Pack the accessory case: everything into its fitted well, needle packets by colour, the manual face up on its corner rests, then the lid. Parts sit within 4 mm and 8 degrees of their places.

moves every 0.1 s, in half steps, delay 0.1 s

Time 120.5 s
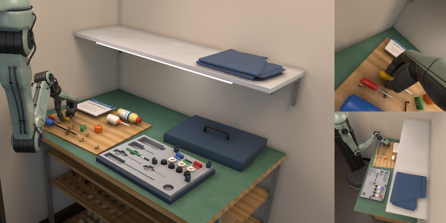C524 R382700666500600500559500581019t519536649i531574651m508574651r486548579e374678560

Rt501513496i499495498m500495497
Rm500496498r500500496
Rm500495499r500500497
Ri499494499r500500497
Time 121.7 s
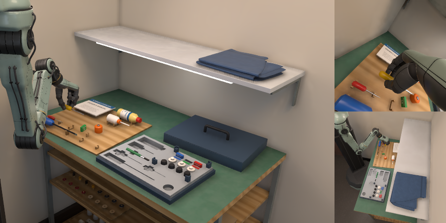C524 R390682660500600501559500581017t519537648i531573650m508574650r486550568e375678563

R581496431500504500500
R579500432
R579500432498502499500
R578500429
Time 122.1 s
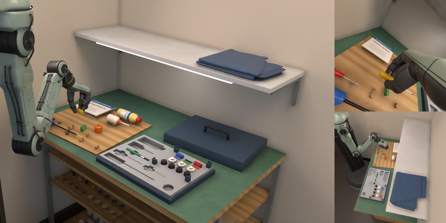C524 R405681647499600501560500580017t519537648i531573650m508574650r486552567e376678555

R576500428498502499500
R574502429498504499500
R569500433
R564500432
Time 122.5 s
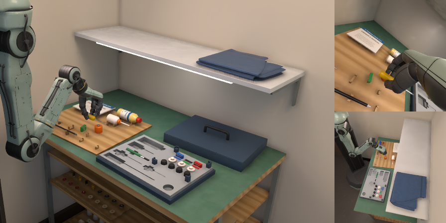C524 R422681632499600501561500579017t519537648i531573650m508574650r486552567e374679547

R563500434499502497500
R561500433
R560500432498504499500
R560500432
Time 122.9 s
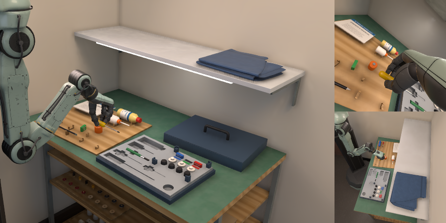C524 R436681617499600501562499579017t519537648i531573650m508574650r486552567e371679546

R559500429
R560500424498502499500
R561500423
R561502423498502499500
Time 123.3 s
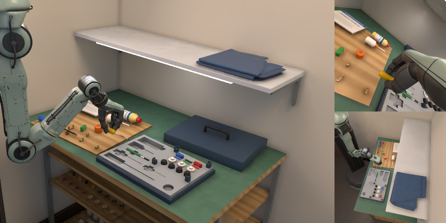C524 R449681600500600501563499577017t519537648i531573650m508574650r486552567e373679548

R554518430497504501500
R544536440
R527546463
R510542485
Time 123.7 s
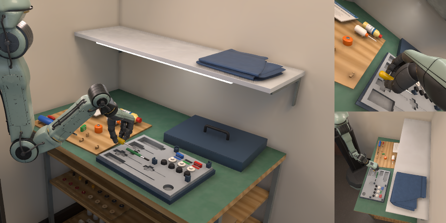C524 R461685585499600501565500576017t519537648i531573650m508574650r486552567e377679549

R501528498
hold
hold
hold
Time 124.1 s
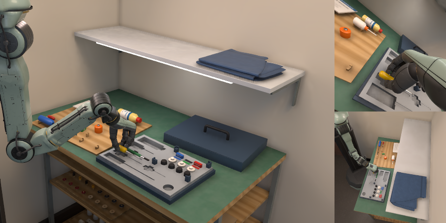C524 R462692583499600500565500576017t519537648i531573650m508574650r486552567e374679548

R497510501
R496520502499502497500t501510497m500494497
R497514501
hold
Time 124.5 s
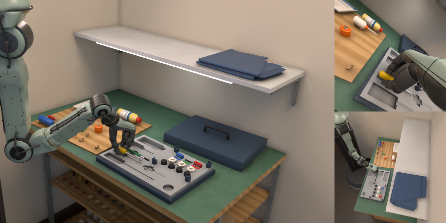C524 R462694583500600500565500576017t519537648i531573650m508573650r486552567e371679548

R500500500
hold
R500502500t500508499i499496499m500496499
R500504500t500503500i500499500m500499500
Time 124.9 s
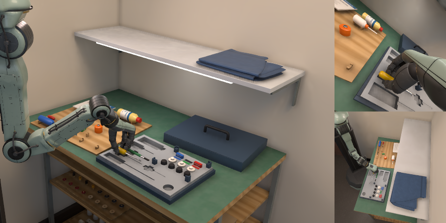C524 R462694583501600500565500576017t519537648i531573650m508573649r486552567e371679548

R500506500t500500499i500501500m500501500
Rt500500499
R500502500t500499500i500501500
Ri500501500m500501500
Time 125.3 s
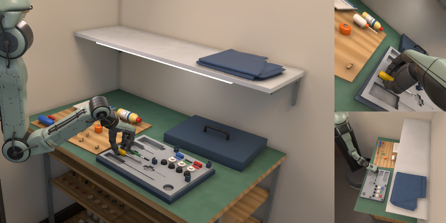C524 R462695583501600500565500576019t519536648i531574650m509574650r486552567e370679548

Rt500496500i500506500m500506500r500499503
Ri500507500m500505500
Rt500496500i500504500r500499502
R500496500t501500500i500501500
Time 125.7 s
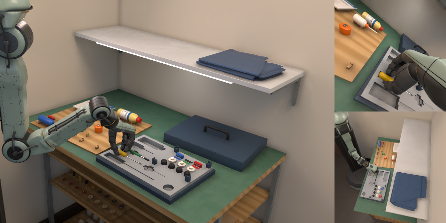C524 R462695583501600500565500576026t519533648i531579650m509579649r486551569e370679548

R499476502t501500501r500497510
R494454508t501504500i500498500m499498500r500498509
R477446528499498502500t501508499i500496499m499496499r500499503
R456452548t500500501i500501500m500501500r500500502
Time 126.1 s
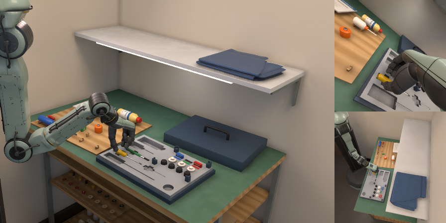C524 R461690584501600500565499576027t520533648i531579650m508579649r486548577e373679548

R441470564499498502500t499497501i500502501
R433490568499498502500i500502501m500502501
R433498568t500499500r500500501
R435500565501496503500
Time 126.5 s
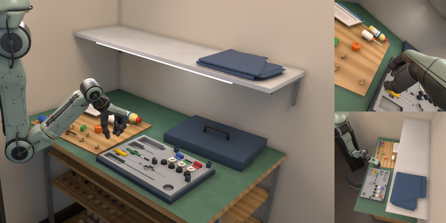C524 R449683597500600498564501577027t519533649i531580650m508579650r486548579e371679547

R436500563
R437502559
R435502558502498501500
R435500558501496503500
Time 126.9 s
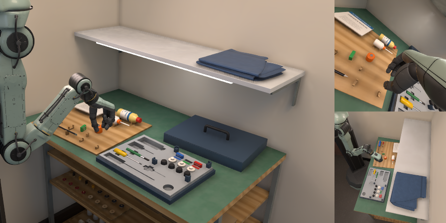C524 R433684612499600498563502578027t519533649i531579650m508579650r486548580e368678542

R436500556
R434500557501498503500
R431500557
R431500557499496502500
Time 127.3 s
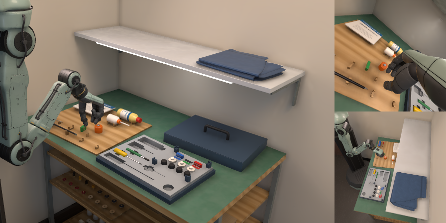C524 R418684625498600497562503579027t519533649i531579650m508579650r486548580e371678542

R426500557
R423500559501498503500
R419500561501498503500
R416500562501496503500
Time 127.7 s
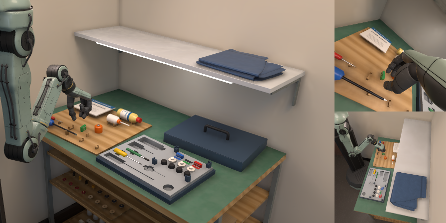C524 R404684636498600496561504579027t519533649i531579650m508579650r486548580e374679546

R413500560498496503500
R410500560498496503500
R410500560
R412500557499498504500
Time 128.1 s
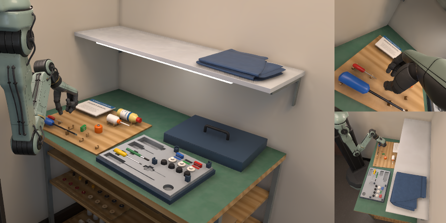C524 R382684651498600495558506581027t519533649i531579650m508579650r486548580e373678562

R437510540493498507500
R468522522487498513500
R492524509487498513500
R502518504489500509500
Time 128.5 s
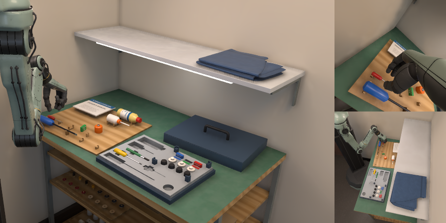C524 R370686659493599489557513581027t519533649i531579650m508579650r486548580e371676569

R502512501493500507500
hold
hold
hold
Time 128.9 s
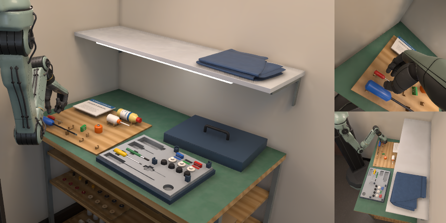C524 R370689659488598483556521580027t519533649i531579650m508579650r486548580e372676572

hold
R493508510
R484518521
R484530521
R490536515
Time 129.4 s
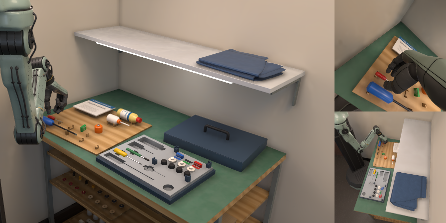C524 R369691661488598483556521580027t519533649i531579650m508579650r486548580e371676573

R497534505
R500526500
R500516500
hold
